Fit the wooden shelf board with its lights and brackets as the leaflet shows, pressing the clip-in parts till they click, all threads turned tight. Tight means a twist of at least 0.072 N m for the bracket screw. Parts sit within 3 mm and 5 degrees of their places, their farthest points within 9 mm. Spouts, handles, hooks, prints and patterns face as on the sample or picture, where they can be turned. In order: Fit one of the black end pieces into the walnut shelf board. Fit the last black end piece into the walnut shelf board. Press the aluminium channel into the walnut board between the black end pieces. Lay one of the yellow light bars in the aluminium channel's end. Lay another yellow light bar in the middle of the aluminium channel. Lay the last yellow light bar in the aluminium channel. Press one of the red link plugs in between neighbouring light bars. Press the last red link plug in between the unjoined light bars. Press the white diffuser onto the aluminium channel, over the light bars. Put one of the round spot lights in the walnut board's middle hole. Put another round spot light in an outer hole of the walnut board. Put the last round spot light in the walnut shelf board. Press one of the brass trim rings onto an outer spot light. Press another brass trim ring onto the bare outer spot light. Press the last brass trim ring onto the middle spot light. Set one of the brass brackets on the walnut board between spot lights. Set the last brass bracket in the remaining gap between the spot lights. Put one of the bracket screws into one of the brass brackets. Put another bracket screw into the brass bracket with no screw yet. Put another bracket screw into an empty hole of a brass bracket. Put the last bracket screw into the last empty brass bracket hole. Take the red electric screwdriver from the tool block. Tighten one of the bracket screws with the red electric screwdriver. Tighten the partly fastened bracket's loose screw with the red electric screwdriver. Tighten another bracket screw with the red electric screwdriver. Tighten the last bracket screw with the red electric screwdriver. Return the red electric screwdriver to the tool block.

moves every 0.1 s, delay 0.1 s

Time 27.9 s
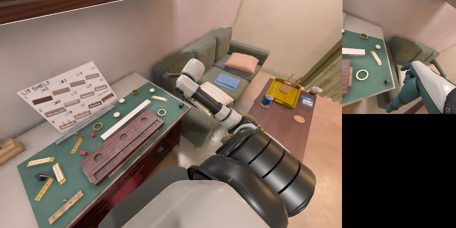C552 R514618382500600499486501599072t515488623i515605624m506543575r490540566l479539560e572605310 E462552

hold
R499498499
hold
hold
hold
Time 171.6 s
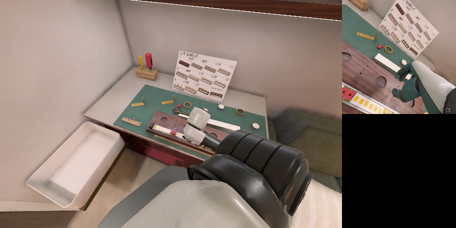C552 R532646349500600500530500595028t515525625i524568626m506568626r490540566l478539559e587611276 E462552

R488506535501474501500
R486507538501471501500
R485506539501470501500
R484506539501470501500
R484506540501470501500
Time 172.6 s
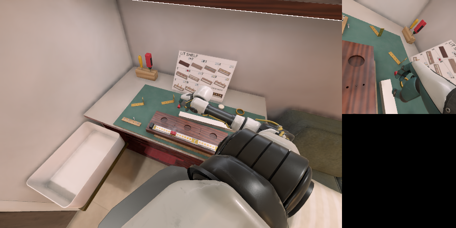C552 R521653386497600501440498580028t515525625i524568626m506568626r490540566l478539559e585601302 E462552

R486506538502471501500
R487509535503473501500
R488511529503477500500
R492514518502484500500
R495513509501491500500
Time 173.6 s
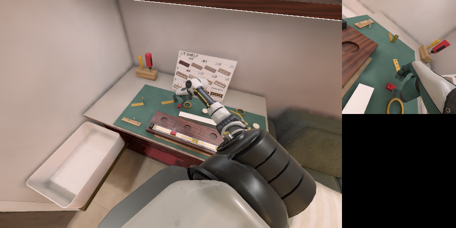C552 R515661402495600502412495548028t515525625i524568626m506568626r490540566l478539559e561607315 E462552

hold
R501497498
hold
hold
hold
R500506499
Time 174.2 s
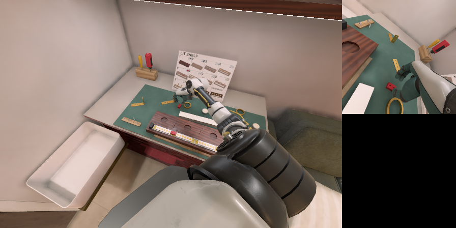C552 R515661402495600502412495548028t515525625i524568626m506568626r490540566l478539559e562607315 E462552

R501513499500499500500
R501518499
R500517499t500506500i500494500m500494500
R499513499
R500508499t500506500i500493500m500494500
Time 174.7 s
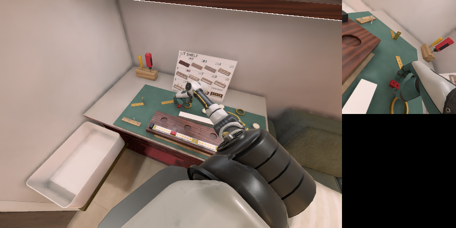C552 R516668402495600502412495547022t515528625i524565626m506565626r490540566l478539559e559609315 E462552

Rt500505500i500493500m500494500
R500500498t500500499i500493500m500494500
Rt500504499i500497499m500498499
Rt501510497i499497498m500498498r500500498l501500498
Rt502515496i499497498m500497498r500500497
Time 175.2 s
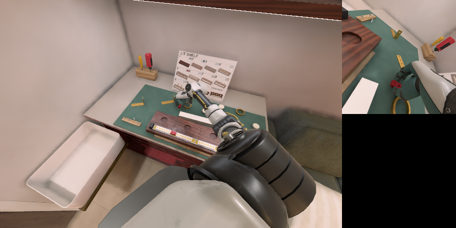C552 R516669402495600502412495547015t515530625i524560626m506560626r490540566l479539559e558609315 E462552

Ri499496498m500496498r500500497l501500497
R499499499i499494498m500495498r500500497
Rr500500497l501500498
Rr500500497l500500498
hold
Rr500500497l500500498
R500493496500503500500
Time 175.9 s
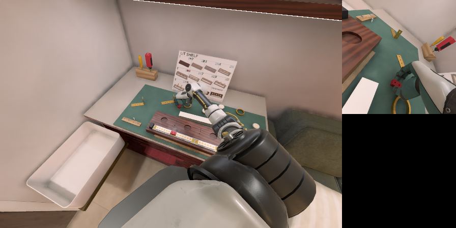C552 R516670402495600502412495547014t515532624i524560625m506561625r490540560l479539554e558609315 E462552

R502481492500508499500r500501497l500501498
R504474484500515499500
R506473476500522499500
R506477469500527500500r499501499l500501499
R506478466500530500500
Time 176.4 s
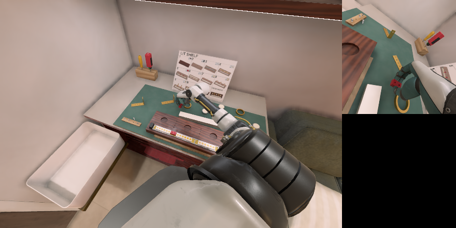C552 R518661396497600503424496565014t515532624i524560626m506561625r490541557l478540552e568609308 E462552

R506479466500532501500
R506479467500533500500r500502499l500501499
R506479466500534500500
R507480466500533500500
R507481466500534500500
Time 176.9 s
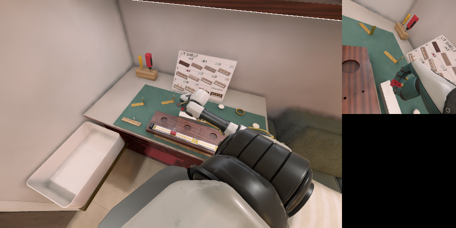C552 R521652380499600505467495594014t515532624i524560626m506561625r490543556l478542551e583607295 E462552

R508481466500534500500
R507485468500532500500
R505497474500525500500
R502507482499518500500
R501508490
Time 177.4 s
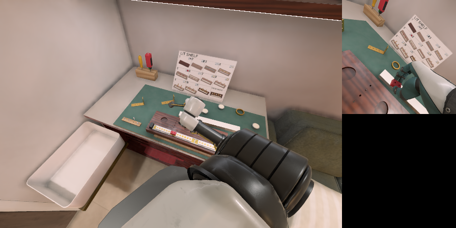C552 R525647365500600506518494598014t515532624i524560626m506561625r490543556l478542551e575619281 E462552

R500503497499504499500
hold
hold
hold
R498499499
B499501499
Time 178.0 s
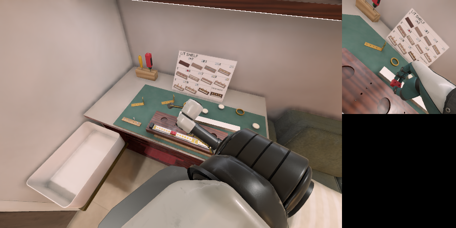C552 R525648364501600505521495598014t515532624i524560626m506561625r490543556l478542551e573620280 E462552

B495507494
B488518485
B481528476
B476536469
B474540465
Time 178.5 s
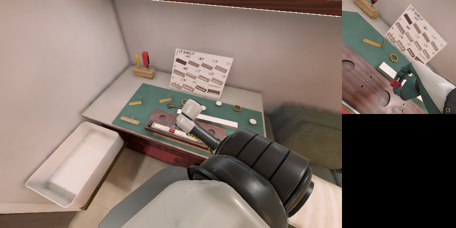C552 R525648363501600505521495598014t515532624i524560626m506561625r490543556l478542551e571621274 E462552

B474541465
B476536469
B481529475
B488519483
hold
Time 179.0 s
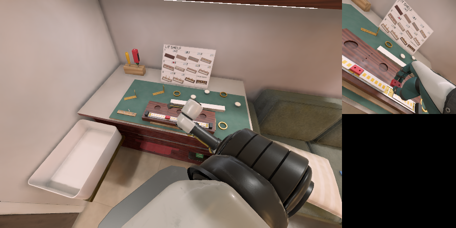C552 R525647365501600506521494598014t515532624i524560626m506561625r490543556l478542551e573620282 E462552

hold
hold
hold
hold
hold
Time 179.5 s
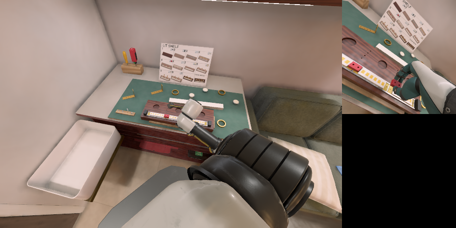C552 R525648364501600505521495598014t515532624i524560626m506561625r490543556l478542551e572620279 E462552

hold
hold
hold
R499509501
R499518501
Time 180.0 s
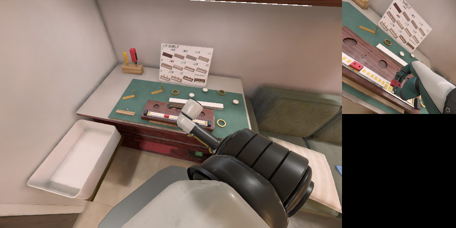C552 R525648364501600505521495598014t515532624i524560626m506561625r490543556l478542551e572621280 E462552

R499521500
R498515500
R498508500
hold
hold
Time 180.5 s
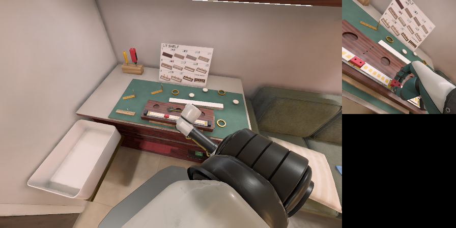C552 R525656365501600505521495598014t515532624i524560626m506561625r490543556l478542551e570623276 E462552

hold
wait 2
R498499500
hold
hold
R499499500
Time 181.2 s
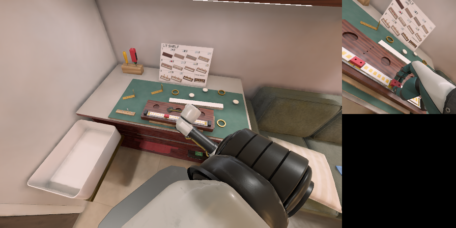C552 R525656365501600505521495598014t515532624i524560626m506561625r490543556l478542551e569623276 E462552

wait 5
R499500500
R499502500501500499500
R499503500
R499504500
R499504500
R499504500m499494497
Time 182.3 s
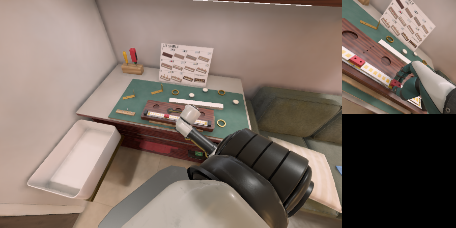C552 R525657365502600506521494598014t515532624i524560626m506561625r490543556l478542551e568624275 E462552

R499503499
hold
hold
hold
Rt501506498i500497499m500497499
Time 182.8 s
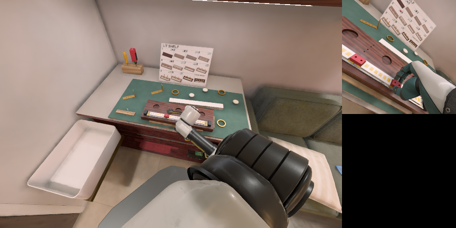C552 R525659365502600506521494598014t515532624i524560626m506560625r490543556l478542551e568624275 E462552

Rt500501500i500499500m500499500
Rt500498500i500502500m500502500
Rt500496500i500504500m500504500
Ri500504500
Rt500498500i500504500m500503500r500499501l500500501
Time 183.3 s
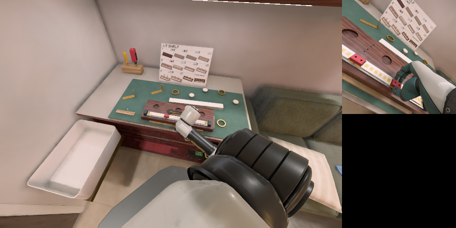C552 R525659365502600506521494598020t515529624i524563626m506563625r490543556l478542551e568624275 E462552

R499499500r500498504l501498504
Rr500499503l500499503
R499495500499500501500r500498506l500499504
R499489500496500501500r500499504
R498486497495500502500r500500504
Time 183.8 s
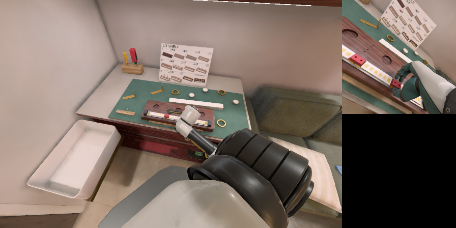C552 R525658365501600504521496598024t515527624i524566626m506566625r490541562l478540555e569623276 E462552

R497489492496500501500m501501500r500500502l501500502
R496495488r500500502
R496500488499500500500r500500502
R497502491r500500502l500500501
R498504495
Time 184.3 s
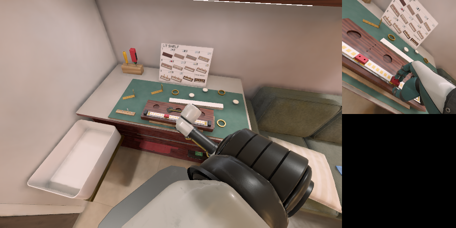C552 R524656361500600500521500598024t515527624i524566626m507566625r490541565l478540558e569623275 E462552

R499506498499500500500l500499501
R499510498498500500500
R500514497497500500500
R500518496496500499500l501500501
R500520495495500499500m500500501
